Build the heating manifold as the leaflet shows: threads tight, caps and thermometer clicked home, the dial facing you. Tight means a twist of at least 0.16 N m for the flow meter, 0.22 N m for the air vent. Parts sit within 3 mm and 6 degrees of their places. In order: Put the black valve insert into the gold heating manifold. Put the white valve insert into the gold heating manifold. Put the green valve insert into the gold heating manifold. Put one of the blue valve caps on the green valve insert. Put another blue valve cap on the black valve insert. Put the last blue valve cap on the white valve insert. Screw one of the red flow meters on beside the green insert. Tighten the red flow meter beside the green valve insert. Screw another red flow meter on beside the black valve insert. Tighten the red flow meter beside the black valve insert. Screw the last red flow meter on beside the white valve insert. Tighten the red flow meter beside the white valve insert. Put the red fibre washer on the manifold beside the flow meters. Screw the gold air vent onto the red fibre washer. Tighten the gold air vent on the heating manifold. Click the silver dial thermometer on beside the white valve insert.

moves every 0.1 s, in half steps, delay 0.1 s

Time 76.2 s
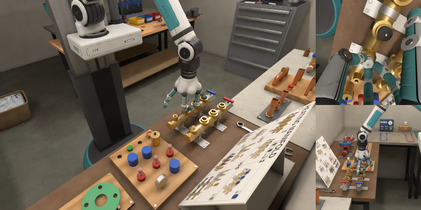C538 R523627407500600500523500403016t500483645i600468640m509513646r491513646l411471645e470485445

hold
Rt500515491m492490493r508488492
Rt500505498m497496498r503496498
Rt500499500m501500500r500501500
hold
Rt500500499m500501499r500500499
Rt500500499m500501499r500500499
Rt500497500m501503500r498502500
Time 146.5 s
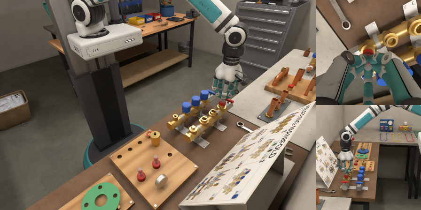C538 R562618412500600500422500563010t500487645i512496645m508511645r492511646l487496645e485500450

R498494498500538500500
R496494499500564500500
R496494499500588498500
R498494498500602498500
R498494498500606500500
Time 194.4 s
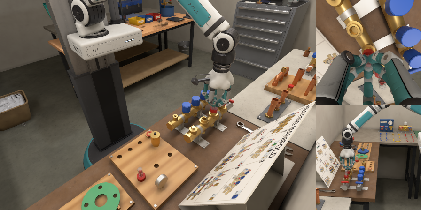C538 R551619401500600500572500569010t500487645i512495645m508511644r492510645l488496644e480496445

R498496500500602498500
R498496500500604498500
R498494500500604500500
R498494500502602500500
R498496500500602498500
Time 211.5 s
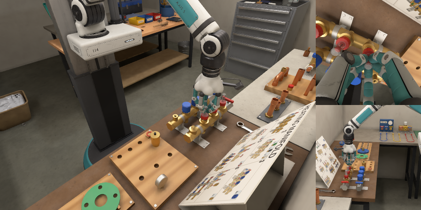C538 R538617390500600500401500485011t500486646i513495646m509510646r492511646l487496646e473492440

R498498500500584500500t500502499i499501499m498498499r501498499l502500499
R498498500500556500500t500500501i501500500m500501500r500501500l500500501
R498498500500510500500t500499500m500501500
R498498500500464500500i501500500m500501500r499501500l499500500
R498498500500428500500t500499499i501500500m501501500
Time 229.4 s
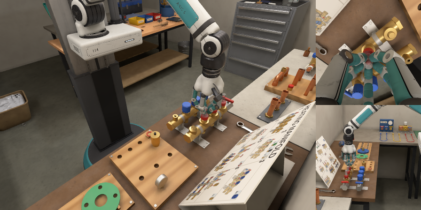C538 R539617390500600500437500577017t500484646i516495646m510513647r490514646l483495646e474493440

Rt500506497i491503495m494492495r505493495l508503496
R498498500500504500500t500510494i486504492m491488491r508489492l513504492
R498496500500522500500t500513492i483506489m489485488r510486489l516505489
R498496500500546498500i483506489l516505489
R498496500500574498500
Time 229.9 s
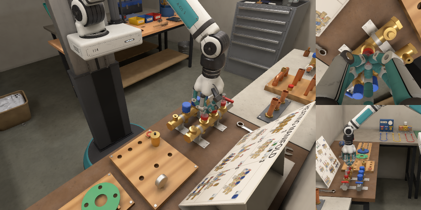C538 R538618390499600500442500582010t500486645i513496645m508511645r492511645l487496645e474493440

R498494500500596500500
R498494500500604500500t500513493i482506488m489484488r510485489l517505489
R498494500500606500500t500515491i479507486m487482486r512483487l520505487
R496494501500606500500t500517489i477508483m485480483r513481484l522506484
R496494501500606498500t500518488i476508482m485479482r514480483l523506483
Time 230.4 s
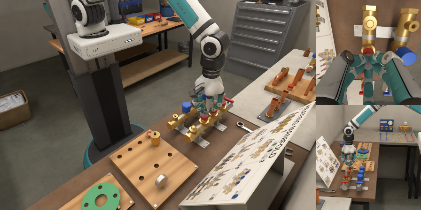C538 R539618390499600500524500597010t500486645i513496645m508510645r493510644l487496645e474493440

R496494501500606498500
R496494501500606500500
R496494501500606500500
R496494501500606500500
R496494501500606500500
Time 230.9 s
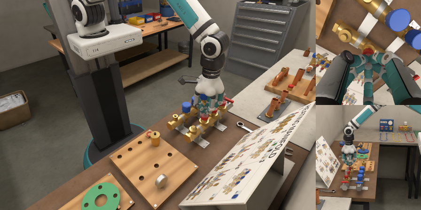C538 R539618390500600500595500532009t500487645i512496645m507510645r493510644l488496644e474493440

R496494501500606500500
R496494501500606500500
R496494501500606500500
R496494503500606500500
R496494503500606500500
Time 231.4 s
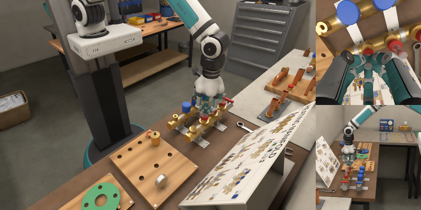C538 R539618390500600500578500438009t500487645i512496645m507510645r493510644l488496644e474493440

R496494503500606500500
R496494503500606500500
R496494503500606498500
R496494503500606500500
R498494502500606500500
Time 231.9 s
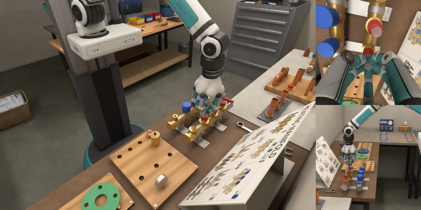C538 R538618390500600500489500401009t500487645i512496645m507510645r493510644l488496644e474493440

R498494502500606500500
R498494502500606500500i477510482m483481481r511479483l524502483
R498494500500604500500t500513491i482509487m486486487r508484488l518501488
R498494500498586500500t500505498i494505497m493496497r501493497l506499497
R498494500500560500500t500499500i501502500m498502500r497499500l500498500
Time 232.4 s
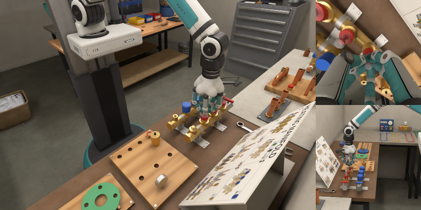C538 R538618390500600500411500454010t500487645i511492644m512506645r498513644l488501644e474493440

R498494500500520498500i502503500m498503500r497499500l499496500
R498496500500488500500t500499500i502502500m498503500r497499500l499496500
R498498500500472500500i501501500m499502500r497499500
R496500501500472500500t500497500i503500500m500503500r496501500l498498500
R496502501500482500500t500492500i507499500m503509500r492504500l493496501
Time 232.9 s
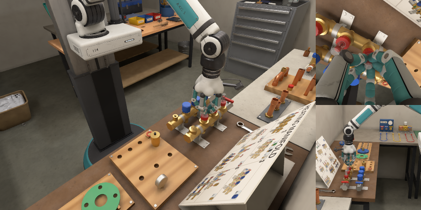C538 R539618390500600500405500468014t500485645i514493645m512510646r496515645l485499644e474493440

R498506500t500490501i510499501m504511501r490507501l489494502
R498512500l492495502
R496516501i506499501r496504502
R496520501t500498500
R496522501t500499500
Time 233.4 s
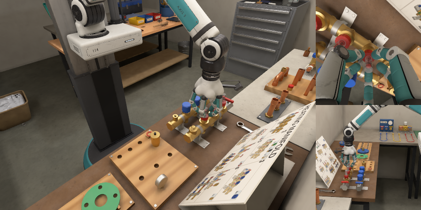C538 R539620390500600500408500460035t500475646i523492646m516520646r485521646l476493646e475495439

R498520500i501500500
R498514500t500501500i499501500m499499500r501498500l501500500
R496508501t500504500i496502500m497496500r503495500l504501500
R496502501t500504500
Rt500504500i496502500m497496500r503496500l504501500
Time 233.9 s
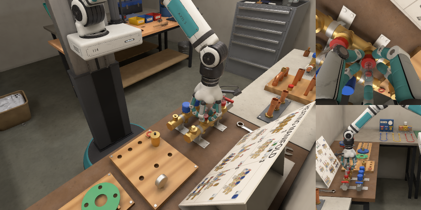C538 R539625390500600500408500460033t500475646i524492646m515520647r486520647l476493646e476498438

R498498500i498501500m498499500r501499499
Rt500505497i492502496m495493495r506492495l508502496
Rt500512493i482506489m488484488r512483488l518506489
Rt500519489i474508482m483477481r517476481l526508482
hold
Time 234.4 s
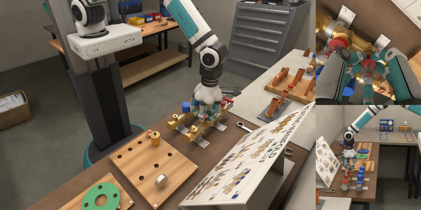C538 R538626390499600500408500460024t500480645i519494645m512516645r488516646l481494645e476498438

R498496500500508498500t500517490i476508484m484479483r516478482l524508484
R498496500500520498500i477508485m485479484r516479483l523508485
R498494500500528500500t500516491m485480485r515479484
R498494500500532500500l522506486
R498496498500532500500i478511485m483481485r512478485l522504486
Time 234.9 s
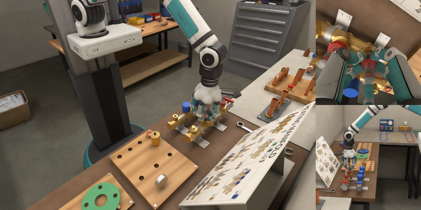C538 R538626390500600500403500475023t500480645i519492645m514515645r491517645l482496645e476498438

R498496498500532500500
R498494498500528500500
R498494498500520500500t500515491i478513485m482482485r511477485l522502487
R498496498500514500500
R498496498500512498500
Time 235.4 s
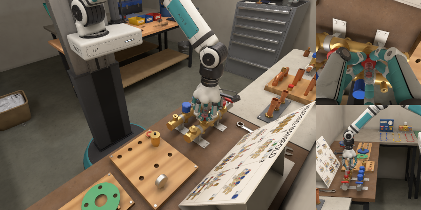C538 R539626390499600500400499498023t500480645i519492645m514515645r491517645l482496645e476498438

R498494498500512498500i479514485m481483485r510477485l522501487
R498494498500512500500
R498496498500512500500
R498496498500512500500
R498494498500512500500i479515485m480484485r508476485l523499487
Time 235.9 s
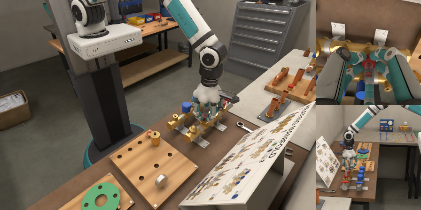C538 R539626390500600500400500507024t500480645i519492645m514515645r491517645l481497645e476498438

R498494498500514500500
R498496500500514500500i480517485m479485485r507475485l524497487
R498496500500512500500
R498494500500510498500i481518485m478486485l524495486
hold
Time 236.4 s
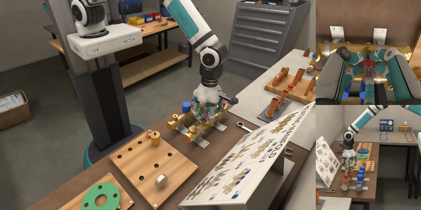C538 R539626390499600500401499516023t500480645i518492645m515514645r492517645l481497645e476498438

R498498500500498500500m478487485r505474485l525493486
hold
Rt501516491i481518485m477488485r505473485l525493486
hold
Rt501516491i481519485r504473484l526492485
Rt500508496i489507494m490492494r505487493l514498494
Rt500499500i500499500m500499500r501500500l501500500
Ri500499500m500501500r499500500l500499500
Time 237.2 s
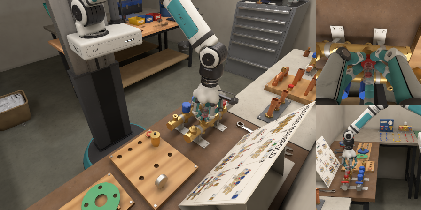C538 R539626390500600500401500514024t500480645i519493645m514514645r491517646l481497645e476498438

Ri500500499m500501500r499500500l500499500
Rt500500499i500500499l500499499
Rt500499499i501500499m500501499r499500499l500499499
Rt500498500i502499500m500502499r498500499l499498499
hold
Ri501500500l499499500
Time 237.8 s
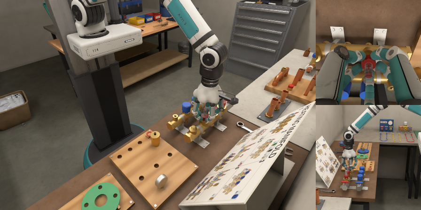C538 R539626390500600500401500516030t500477645i522492645m516516645r489520646l478496645e476498438

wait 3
Rt500499501i501500501m500502501r498502501l498498501
R496498499t500498501i502500501m500503501r497502501l498497501
Rt500498501i502500501m500503501r497501501l498497501
Rt500498501i502500501m500503501r497500501
Rl499499501
hold
Rt500498500i502500500m501502500r499502500l498499501
R496494501i503500500r499502500l498499500
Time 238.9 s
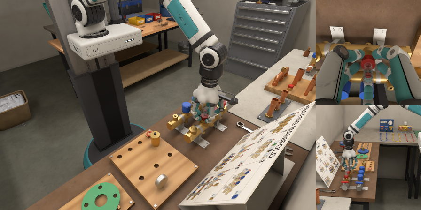C538 R538626390500600500401500516036t500474647i525492646m516521646r485521647l475492647e476498438

R496490501t500498500
R498484500
R498482500
R498476500
R498472500
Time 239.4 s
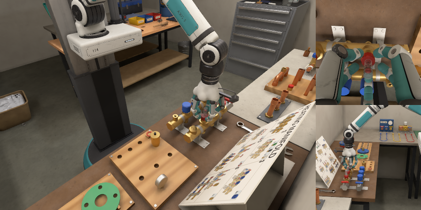C538 R538623390500600500401500516040t500472647i527492646m517523646r484523647l473491646e475496438

R498466500
R496462501500498500500
R494460501497492496500
R492460502492486491500
R488466500490476490500
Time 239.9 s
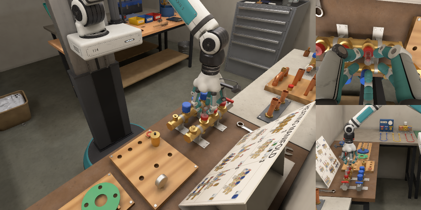C538 R538614390502600498401502511040t500472647i527492646m517523646r484523647l473491646e473491441

R484472501487468488500
R478478501487466488500
R473484499486466491500
R469492500484466493500
R465500501484466493500
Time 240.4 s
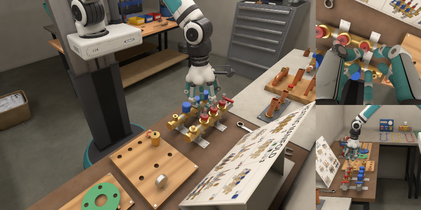C538 R534608390514598488403511481040t500472647i527492646m517523646r484523647l473491646e465480445

R461506500482466493500
R459510500480468494500
R459512500481468496500
R459512500484468499500
R461512500487468505500
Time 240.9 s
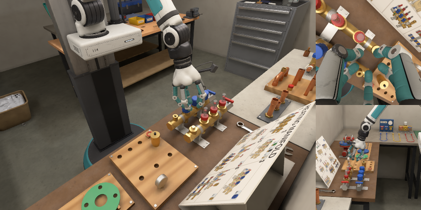C538 R524611389524595478414510449040t500472647i527492646m517523646r484523647l473491646e459474447

R461512500489468508500
R459514498489468508500
R459514500489468508500
R459512500490468510500
R461512498492468510500
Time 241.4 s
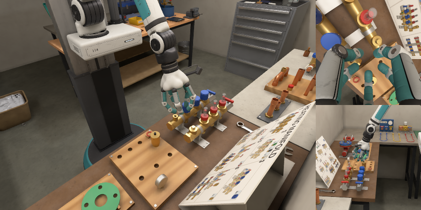C538 R514615389524594475434497425040t500472647i527492646m517523646r484523647l473491646e456473446

R461512498492468510500
R459514500490468510500
R459514500490468510500
R461512500490468512500
R461512498492468512500
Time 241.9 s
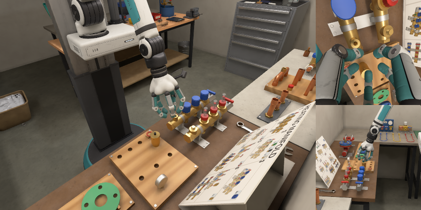C538 R503619389523594474460485409040t500472647i527492646m517523646r484523647l473491646e453473444

R461512498492470510500
R459514498492470510500
R459512498492468512500
R461512500495468513500
R463512497499470516500
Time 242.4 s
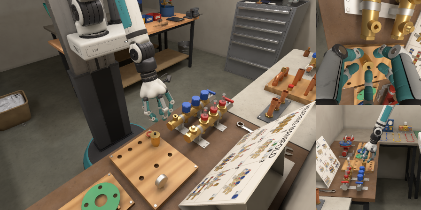C538 R493623388521594473492475404040t500472647i527492646m517523646r484523647l473491646e451473442

R463514497504468518500
R465516497508468519500
R467520499510468518500
R473524499510466516500
R481524498509466514500
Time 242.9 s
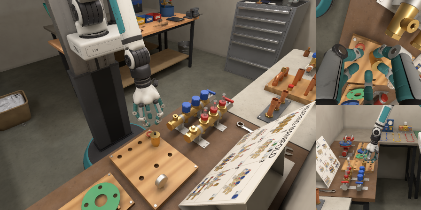C538 R484628388511598483525481405040t500472647i527492646m517523646r484523647l473491646e449475437

R487524498511466514500
R492522500511466512500
R496518499511466512500
R498512498512472510500
R498508500512480508500
